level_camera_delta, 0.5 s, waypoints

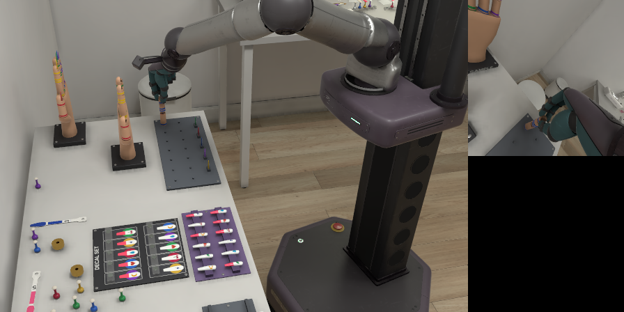R -191 774 1350, 1 100 3, -50 -3 86, 5, tips 15 36 124, 23 57 126, 6 56 125, -10 43 56, -22 42 51. Base. Camera 1629, 1 58 81, 100 -1 0

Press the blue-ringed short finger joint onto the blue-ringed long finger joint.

R502515495505500500495t503523490i498487494m499488494r500500499l500500500
